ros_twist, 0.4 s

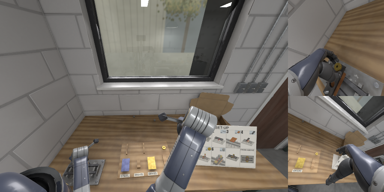R 466 -38 398, 0 0 -100, 100 0 0, 96, tips 15 -12 123, 21 106 124, 4 106 125, -13 107 122, -28 104 102. L 324 544 78, 1 1 -100, -25 -97 -1, 34, tips 15 -22 124, 24 -71 125, 7 -71 125, -10 -40 66, -21 -39 59. Base. Camera 118 30 803, 82 27 -51, 31 -95 0

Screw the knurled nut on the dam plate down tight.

right_twist: {linear: {x: 0.001, y: 0.000, z: 0.000}, angular: {x: 0.00, y: 0.00, z: 0.00}}
right_gripper: {position: 0.096}
right_thumb: {thumb_x: 0.000, thumb_y: 0.000, thumb_z: 0.000}
right_index: {index_x: 0.000, index_y: 0.000, index_z: 0.000}
right_middle: {middle_x: 0.000, middle_y: 0.000, middle_z: 0.000}
right_ring: {ring_x: 0.000, ring_y: 0.000, ring_z: 0.000}
right_little: {little_x: 0.000, little_y: 0.000, little_z: 0.000}
left_twist: {linear: {x: -0.001, y: 0.002, z: -0.002}, angular: {x: 0.02, y: -0.01, z: 1.90}}
left_gripper: {position: 0.034}
left_thumb: {thumb_x: 0.000, thumb_y: 0.000, thumb_z: 0.000}
left_index: {index_x: 0.000, index_y: 0.000, index_z: 0.000}
left_middle: {middle_x: 0.000, middle_y: 0.000, middle_z: 0.000}
left_ring: {ring_x: 0.000, ring_y: 0.000, ring_z: 0.000}
left_little: {little_x: 0.000, little_y: 0.000, little_z: 0.000}
cmd_vel: {linear: {x: 0.000, y: 0.000}, angular: {z: 0.000}}
